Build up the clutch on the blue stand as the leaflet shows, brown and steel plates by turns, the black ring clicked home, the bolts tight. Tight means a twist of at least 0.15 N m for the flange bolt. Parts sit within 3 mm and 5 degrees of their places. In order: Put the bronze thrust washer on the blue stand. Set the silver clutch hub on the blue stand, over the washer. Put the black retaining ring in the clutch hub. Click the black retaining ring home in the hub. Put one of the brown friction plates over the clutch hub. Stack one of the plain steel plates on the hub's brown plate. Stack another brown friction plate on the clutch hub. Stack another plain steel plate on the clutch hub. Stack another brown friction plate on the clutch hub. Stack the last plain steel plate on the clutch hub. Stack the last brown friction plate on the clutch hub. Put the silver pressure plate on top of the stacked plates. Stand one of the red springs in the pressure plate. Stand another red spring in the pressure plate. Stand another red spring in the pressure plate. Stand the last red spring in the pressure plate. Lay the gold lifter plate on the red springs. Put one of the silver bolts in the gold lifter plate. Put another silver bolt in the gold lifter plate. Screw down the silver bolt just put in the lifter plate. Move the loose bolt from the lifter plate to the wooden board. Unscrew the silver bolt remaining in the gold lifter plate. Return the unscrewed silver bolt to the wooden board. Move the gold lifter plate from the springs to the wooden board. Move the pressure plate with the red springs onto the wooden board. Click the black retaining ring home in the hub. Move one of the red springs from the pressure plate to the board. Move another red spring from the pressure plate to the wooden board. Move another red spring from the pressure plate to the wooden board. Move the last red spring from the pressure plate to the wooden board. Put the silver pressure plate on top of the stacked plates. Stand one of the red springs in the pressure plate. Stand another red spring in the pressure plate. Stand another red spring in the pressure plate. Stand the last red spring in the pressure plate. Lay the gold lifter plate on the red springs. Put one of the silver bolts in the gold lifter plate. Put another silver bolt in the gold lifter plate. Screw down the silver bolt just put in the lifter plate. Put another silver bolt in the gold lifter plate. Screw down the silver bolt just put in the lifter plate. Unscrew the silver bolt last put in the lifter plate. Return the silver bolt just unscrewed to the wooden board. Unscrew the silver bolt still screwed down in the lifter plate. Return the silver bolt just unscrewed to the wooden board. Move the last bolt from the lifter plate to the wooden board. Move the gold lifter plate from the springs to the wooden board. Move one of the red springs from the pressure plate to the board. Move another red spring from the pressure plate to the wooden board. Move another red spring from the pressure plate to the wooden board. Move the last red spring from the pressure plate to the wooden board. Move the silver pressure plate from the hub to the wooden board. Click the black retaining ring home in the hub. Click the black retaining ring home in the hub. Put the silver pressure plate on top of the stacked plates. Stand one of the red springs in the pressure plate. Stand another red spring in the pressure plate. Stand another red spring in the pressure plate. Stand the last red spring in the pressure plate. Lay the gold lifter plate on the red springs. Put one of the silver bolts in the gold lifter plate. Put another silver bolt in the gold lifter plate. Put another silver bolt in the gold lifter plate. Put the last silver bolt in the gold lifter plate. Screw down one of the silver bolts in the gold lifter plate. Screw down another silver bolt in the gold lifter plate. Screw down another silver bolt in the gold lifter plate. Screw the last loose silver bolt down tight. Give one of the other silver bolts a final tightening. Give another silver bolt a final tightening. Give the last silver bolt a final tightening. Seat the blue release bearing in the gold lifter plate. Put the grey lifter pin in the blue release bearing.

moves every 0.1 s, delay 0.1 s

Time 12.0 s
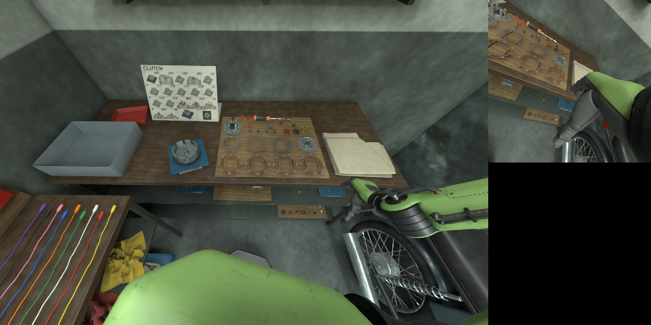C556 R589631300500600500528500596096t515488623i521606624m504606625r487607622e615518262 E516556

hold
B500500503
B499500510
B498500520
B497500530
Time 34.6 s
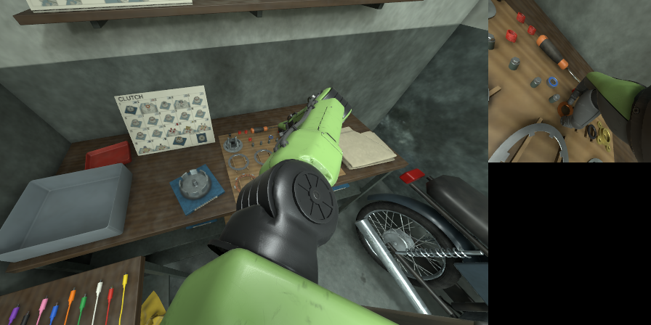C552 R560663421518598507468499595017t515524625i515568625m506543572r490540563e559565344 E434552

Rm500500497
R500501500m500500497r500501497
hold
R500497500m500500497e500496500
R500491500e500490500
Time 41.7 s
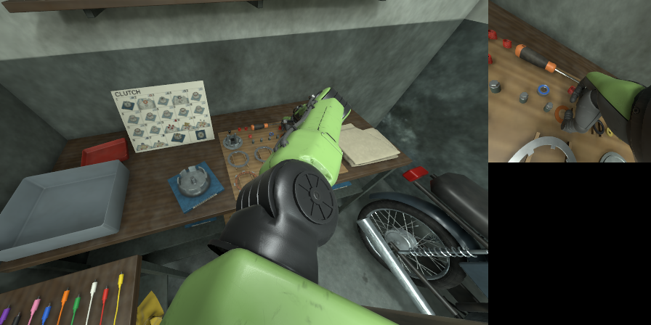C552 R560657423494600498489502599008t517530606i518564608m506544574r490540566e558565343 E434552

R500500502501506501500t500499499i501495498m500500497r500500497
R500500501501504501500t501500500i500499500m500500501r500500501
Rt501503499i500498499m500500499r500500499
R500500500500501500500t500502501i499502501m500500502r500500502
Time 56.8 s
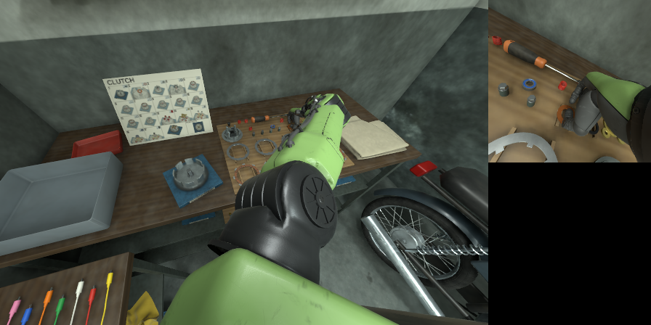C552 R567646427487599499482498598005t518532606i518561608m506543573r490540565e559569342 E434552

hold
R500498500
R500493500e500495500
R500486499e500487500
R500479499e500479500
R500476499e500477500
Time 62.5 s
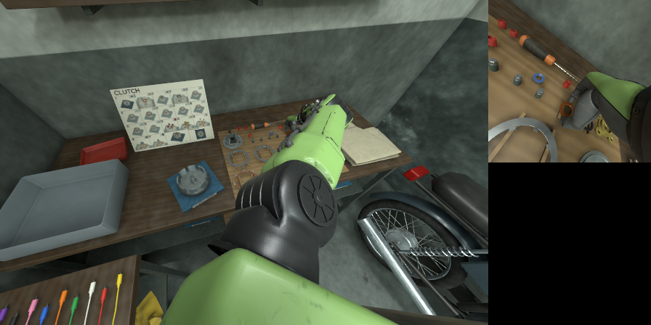C552 R567655423500600500473500596020t515523624i515571625m506543573r490540566e561568341 E434552

Rt501507499i501493499m500500497r500500497
hold
Rt501508499i501492499m500500497r500500497
Rm500500497r500500497
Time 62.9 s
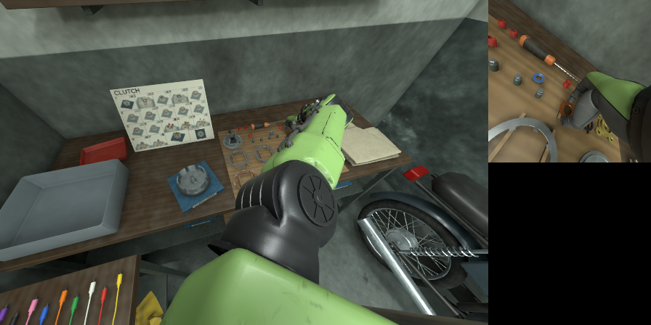C552 R567655423500600500473500596018t515524624i515570625m506543570r490540563e561568341 E434552

Rm500500497
R500499499t500506499i500494499m500500497r500501497
R500494500498498500500t500504499i500496499m500500497
R500489500497496501500t500503499i500497499m500501499r500501499
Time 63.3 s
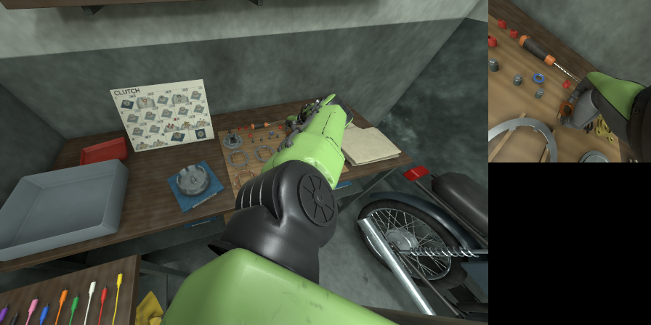C552 R567655423500600500473500596018t515524624i515570625m506543567r490541559e561568341 E434552

R497486501497493501500t500502500i500498500m500500502r500500501
R492485501498490501500m500500503r500500503
R477484502498487501500t501507499i501494499r500500502
R462484503497485502500t501506499m500501500r500501500
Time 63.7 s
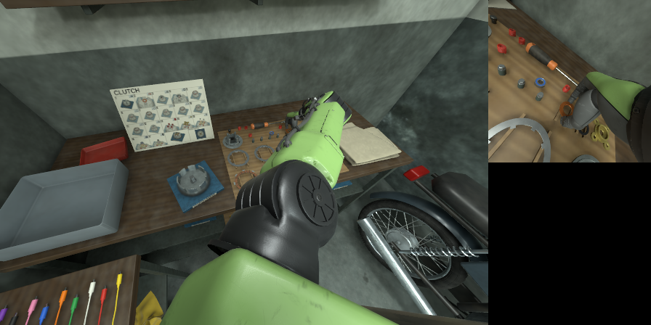C552 R566650423499600496463504593019t515523625i515571625m506544567r490541560e559567343 E434552

R453486504497486502500r500500499
R449488503498487502500t500504499i500496499
R448490501498488503500i500497500m500499501r500499501
R448491499499489503500t500503499m500499502r500500502
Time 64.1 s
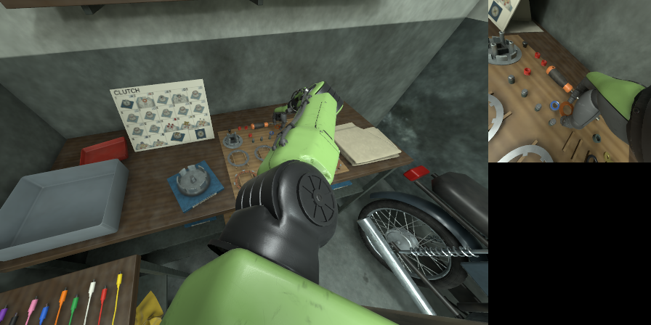C552 R547644425498600491444506583019t515524625i515570625m506544567r490541560e553562347 E434552

R449493498500489503500i500497500r500500502
R449493496500489503500t500502500m500500502r500500502
R448494494500489503500i500497500m500500502
R448494492500490502500m500500502r500499502
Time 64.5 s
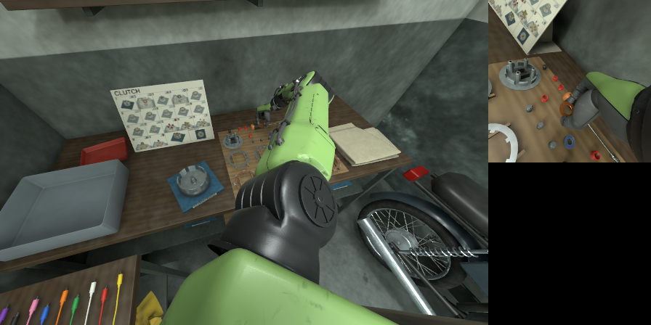C552 R524641424495599490431504572019t515523624i515571626m506543569r490541562e546557350 E434552

R450495490500491502500i500498500m500500502
R450496486500491502500
R451498483501490502500r500500501
R452498480501491502500
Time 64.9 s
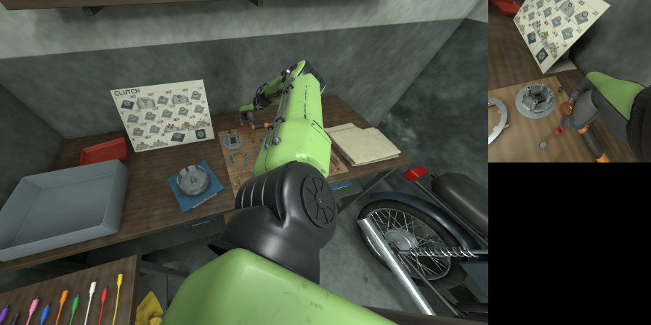C552 R502639419494599489421502562019t515523625i515571626m506543572r490540564e539552353 E434552

R454499477500491502500m500500501
R454499474500492502500
R456499471501492502500
R459499468502492501500t500502499
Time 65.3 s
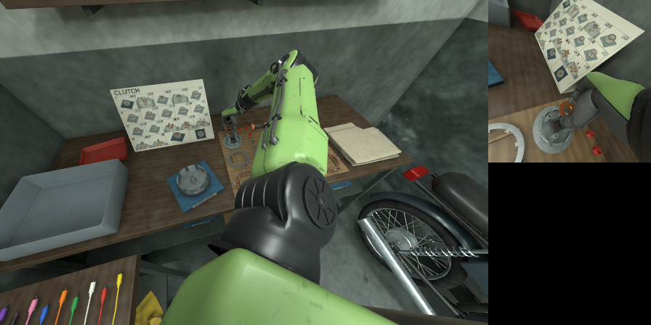C552 R482639410494599489414500550019t515523625i515571626m507543572r490540564e534547354 E434552

R461498466502493501500
R462497463501493502500t500502500
R465497461501493502500
R467496460502493502500
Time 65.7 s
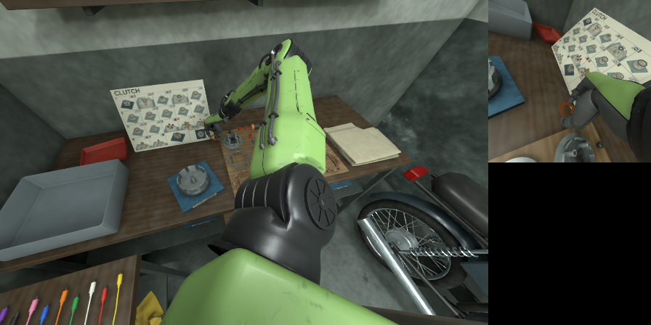C552 R464638395493599491409497540019t515523624i515571626m507543572r490540564e529543355 E434552

R470494458502493502500
R473493455502494501500
R477493453502494501500
R480493452502493501500
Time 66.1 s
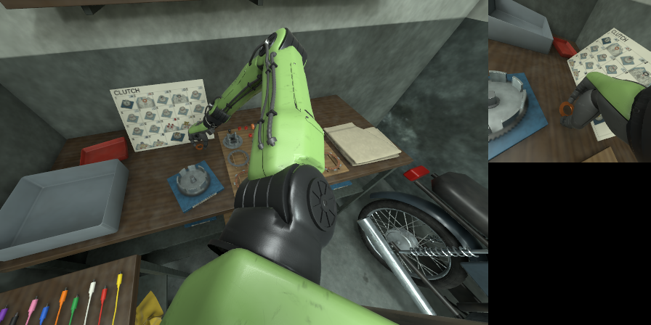C552 R451636377492599494405495531019t515523625i515571626m507543572r490540564e524537354 E434552

R485495450502493500500
R492497450503493498500
R500501454503494498500
R507505461502494497500
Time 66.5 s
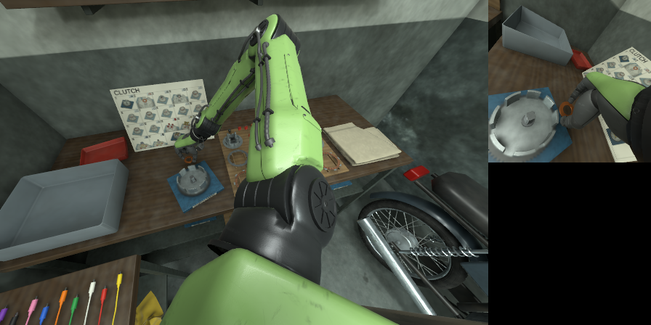C552 R444634356494600497402494521019t515523625i515571626m507543572r490540564e519532354 E434552

R510508473501495497500
R510508484501497498500
R507507491501498498500
R505505495
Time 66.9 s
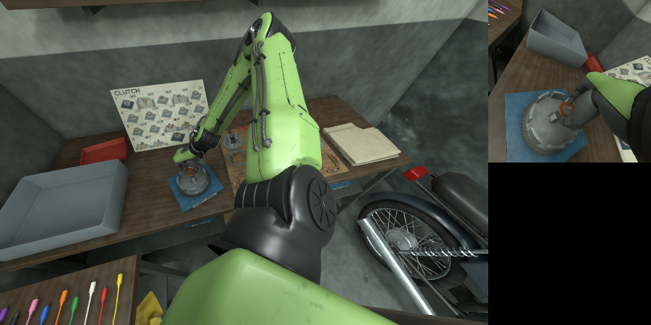C552 R448637343497600500401497514019t515523625i515571626m507543572r490540564e517532354 E434552

hold
hold
R500500500
hold
hold
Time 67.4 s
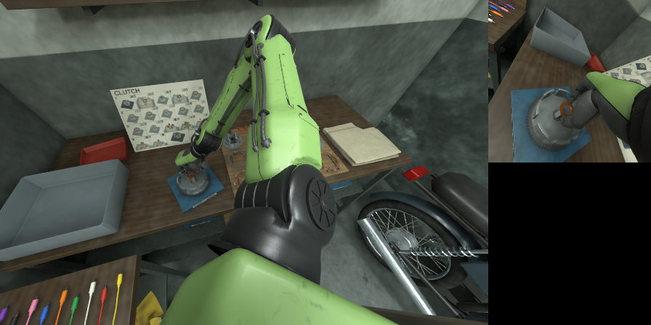C552 R449638342499600500401499513019t515523625i515571626m507543572r490540564e517533354 E434552

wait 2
R498499499
R497498499
R497498499
hold
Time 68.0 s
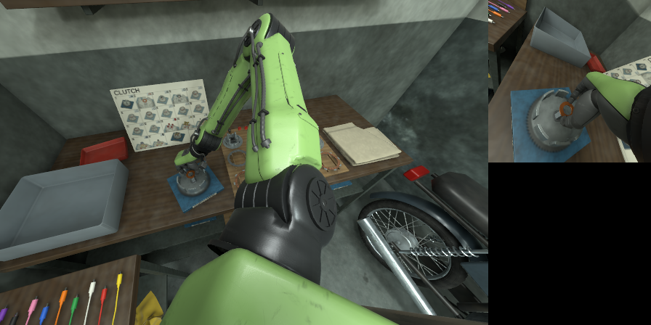C552 R448638342499600500401499513019t515523625i515571626m507543572r490540564e516532354 E434552

hold
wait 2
R500500500
R500501500
hold
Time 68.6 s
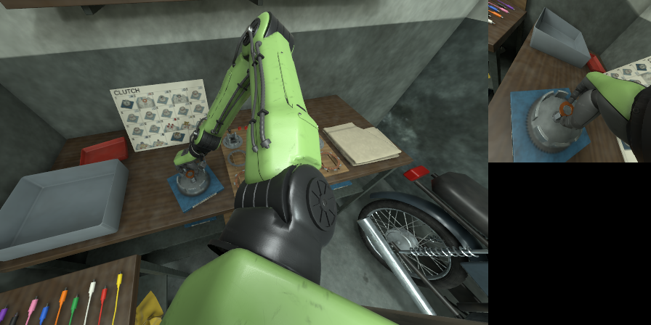C552 R448637342499600500401499513019t515523625i515571626m507543572r490540564e516532354 E434552

R500502500
R500503500
R500503500
R500503500
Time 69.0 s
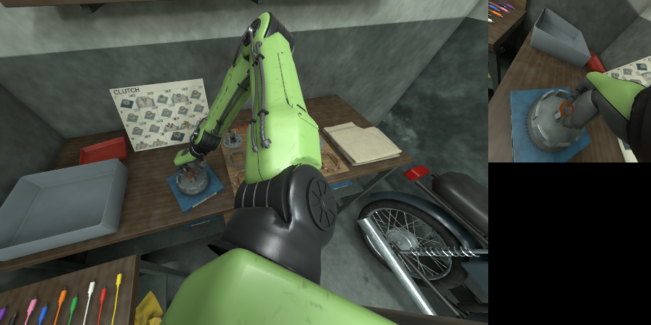C552 R448637342499600500401499513019t515523625i515571626m507543572r490540564e516532354 E434552

R500504499
R499504499
R499504500
R500504500
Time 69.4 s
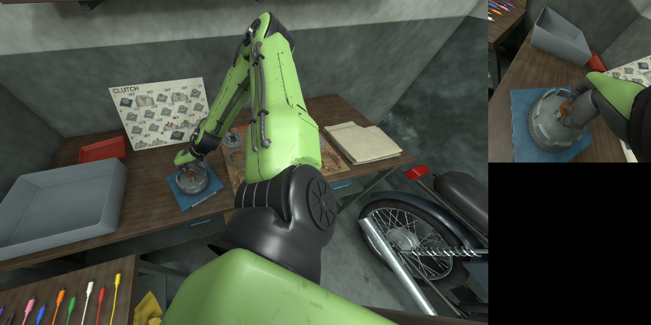C552 R448637342499600500401499513019t515523625i515571626m507543572r490540564e516532354 E434552

R500505500
R500505500
R500505500
R500505499
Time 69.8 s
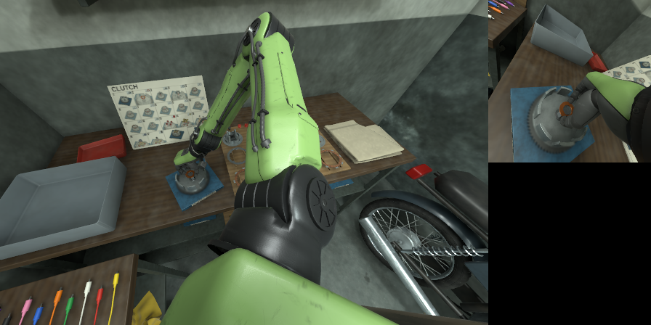C552 R448637342499600500401499513019t515523625i515571626m507543572r490540564e516532354 E434552

R500505499
R500505500
R500505500
R500505500
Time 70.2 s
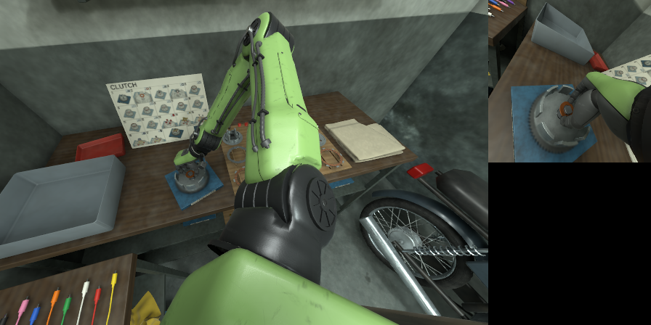C552 R448637342499600500401499513019t515523625i515571626m507543572r490540564e516532354 E434552

R500504500
R500503500
R500503500
R499504500
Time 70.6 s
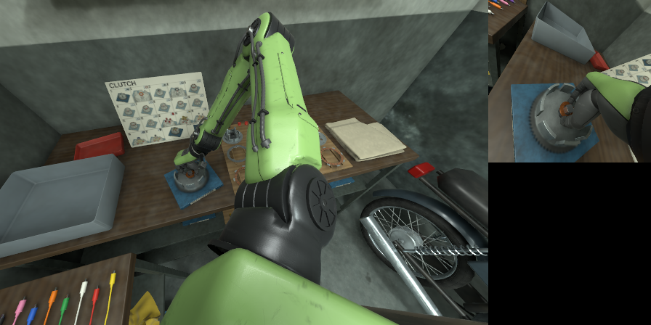C552 R448637342499600500401499513019t515523625i515571626m507543572r490540564e516532354 E434552

R499503500
R500502499
R500502499
hold
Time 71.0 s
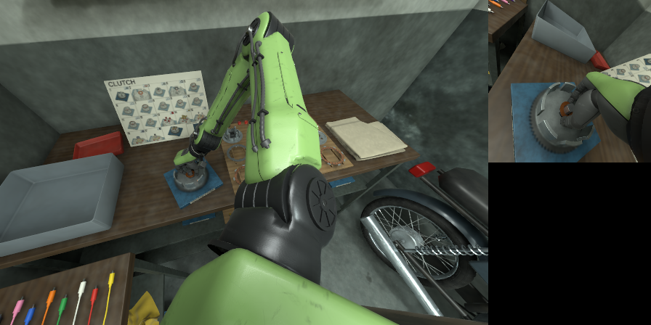C552 R448637342499600500401499513019t515523625i515571626m507543572r490540564e516532354 E434552

hold
R500500500
hold
hold
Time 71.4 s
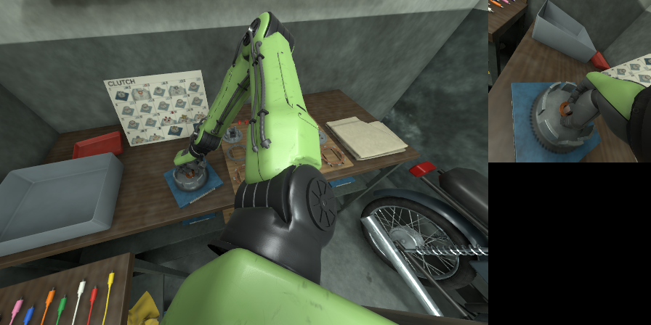C552 R448637342499600500401499513019t515523625i515571626m507543572r490540564e516532354 E434552

Rt500501500i500499500
Rt500501500i500499500
Rt500499500i500501500
Rt500497500i500503500
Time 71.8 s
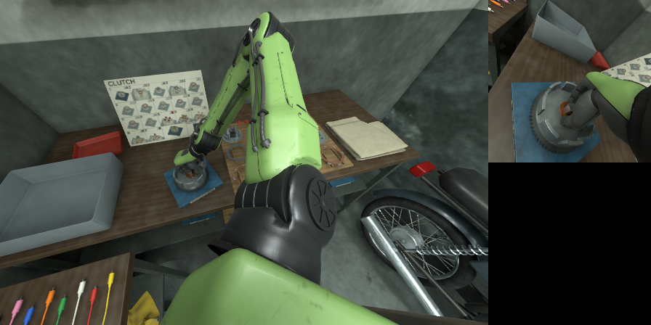C552 R448637342499600500401499513019t515523625i515571626m507543572r490540564e516532354 E434552

Rt500496500i500504500
Rt500493500i500507500
Rt500495499i500505499m500500501r500500501
Ri500502499
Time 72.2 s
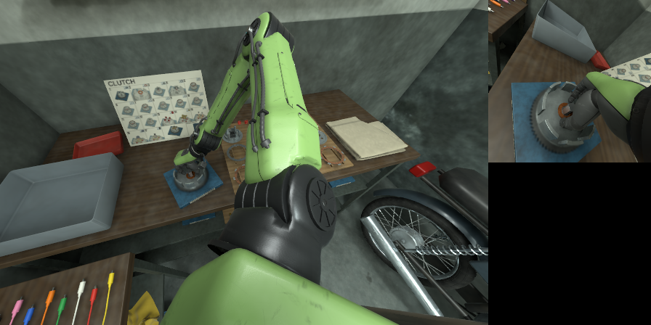C552 R448637342499600500401499513026t515519625i515576626m507543573r490540564e516532354 E434552

Rt500500499r500500501
Rr500500501
Rm500500501
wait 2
R500497500502502502500
R501492499505504505500
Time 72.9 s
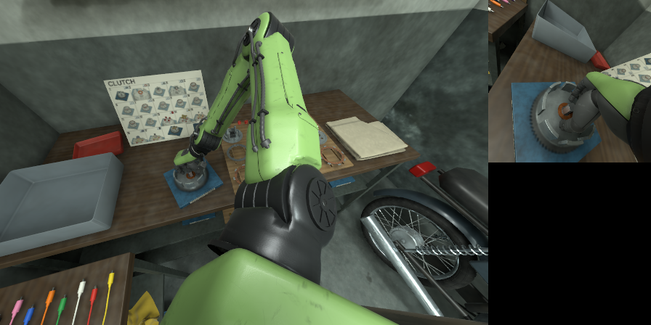C552 R448637342499600500401499513029t515516624i515578625m507543574r490540566e516532354 E434552

R501487498508507507500
R501482498510510507500t500504500i500496500
R497477500511509507500t501503500i501497500
R492473503511504507500t501507499i501493499m500500497r500500497
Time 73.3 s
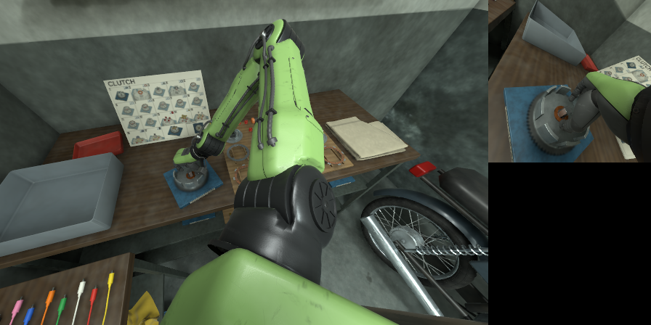C552 R448632342490599511403488523028t515517624i515577625m507543574r490540566e523535354 E434552

R481475513507498505500t500500501i500499500m500501500r500499500
R473479525503493503500t500504500i500496500m500500499r500500499
R475488532500491500500t499499501i499501501m500500502r500500502
R484498534497491498500t500503500i500497500m499500500r500501500
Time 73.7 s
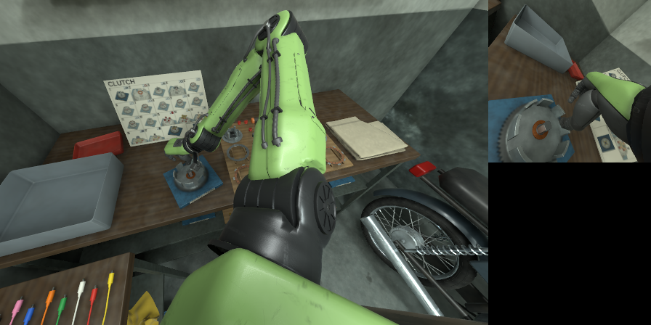C552 R440622348483596522404478520023t515520624i515573625m507544573r490540565e522530353 E434552

R494504535496491497500t500499500i500502500m500500501r500500501
R502506536496491497500t500499500i500501500
R508506536496492497500
R511505536496492497500
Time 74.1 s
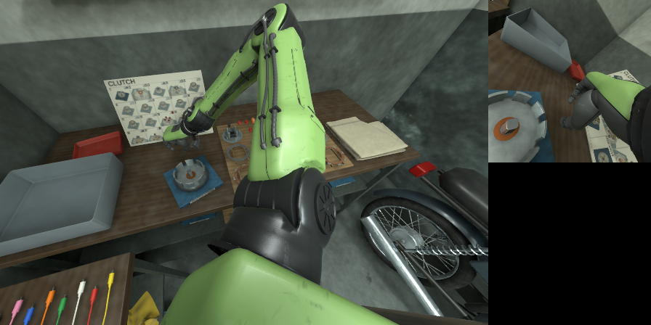C552 R437622363484598515402483507022t515521624i515573625m506543574r490540566e522529353 E434552

R514502536496492497500
R518498536496492497500
R521495535496492497500
R524493534497492496500
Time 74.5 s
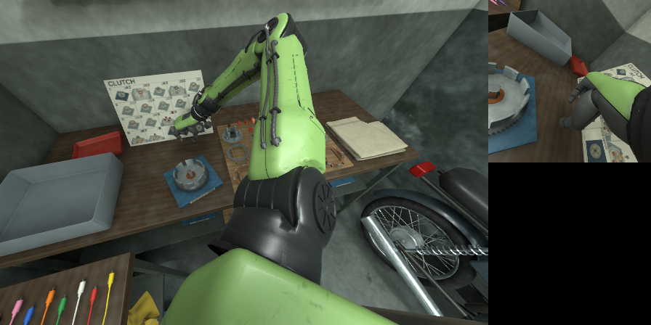C552 R443623378487599507401487496022t515521624i515573625m507543574r490540566e523532353 E434552

R528491533497492496500
R532489532497493496500
R536486531497493496500
R539484528498493496500
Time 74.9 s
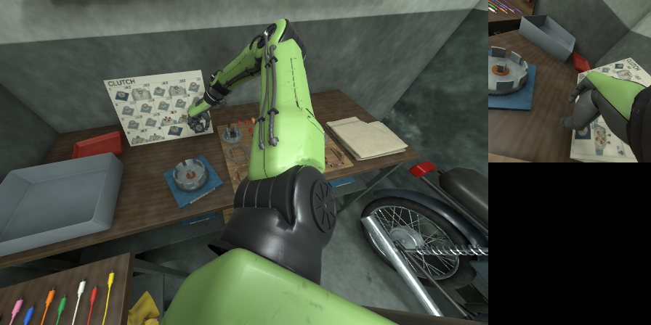C552 R456619393492600501401492485022t515521624i515573625m507543574r490540566e524535354 E434552

R541482525498493497500
R542480522498493497500
R540481518498494497500
R535482514499495497500
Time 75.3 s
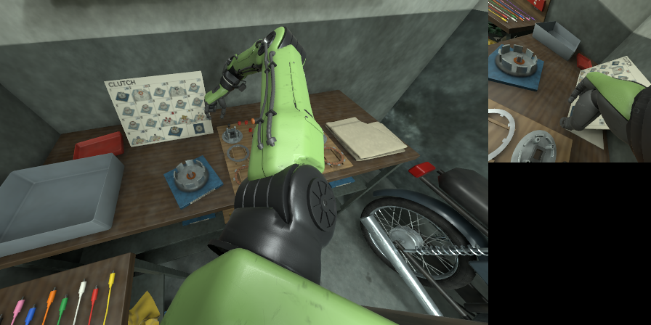C552 R474612404496600497403495475023t515521624i515573625m507543574r490540566e524538354 E434552

R527486510500496497500
R519490506500497498500
R512493503
R507496501
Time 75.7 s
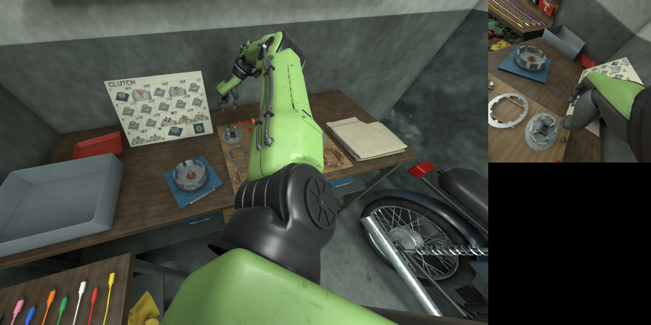C552 R486606409499600497405498469023t515521624i515573625m507543574r490540566e524540355 E434552

R503498501
hold
hold
R499500499e498503500
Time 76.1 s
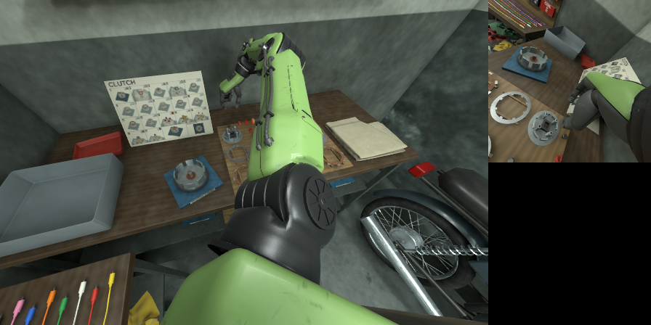C552 R488605410499600496405498469023t515521624i515573625m507543574r490540566e525540355 E434552

R499504499e498506500
R500510500e499512500
R500518500e499517500
R500524500e500521500
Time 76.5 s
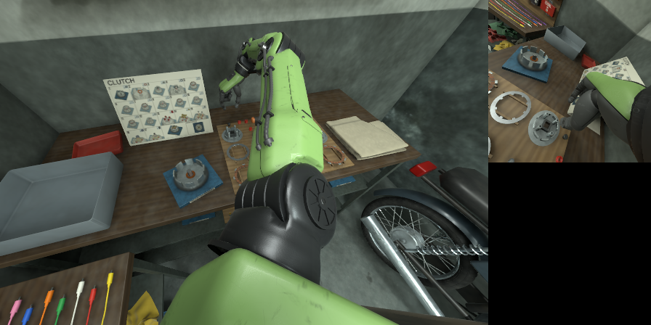C552 R488605409499600496405498469023t515521624i515573625m507543574r490540566e524540355 E434552

R500525500e500522500
R500523500e500522500
R500522500e499522500
R499522500e499522500
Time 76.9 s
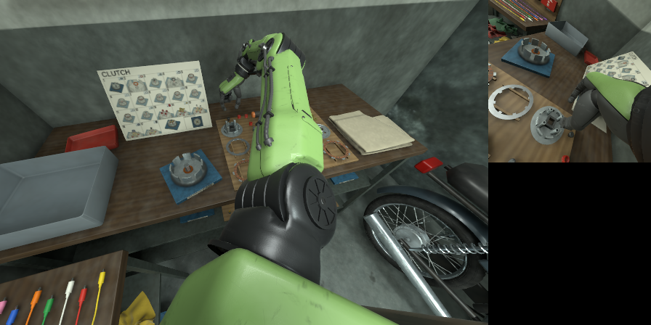C552 R488606409499600496405498469023t515521624i515573625m507543574r490540566e525540355 E434552

R499522500e499522500
R500523500e499522500
R500522500e499522500
R500517500e499521500
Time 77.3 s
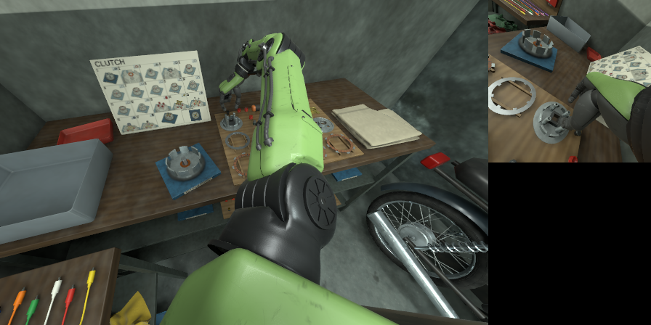C552 R488606409499600496405498469023t515521624i515573625m507543574r490540566e525540355 E434552

R500510500e498515500
hold
hold
hold
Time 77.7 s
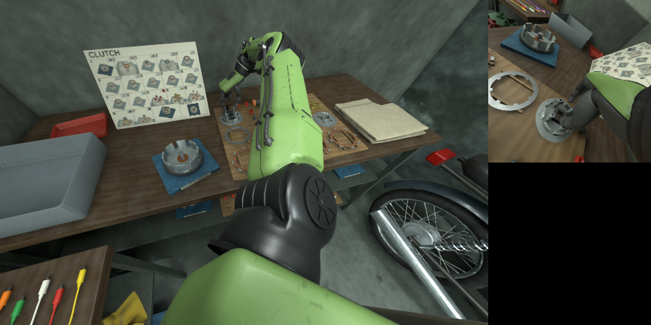C552 R488604410499600496405498469023t515521624i515573625m507543574r490540566e524540355 E434552

hold
hold
hold
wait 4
R499508500
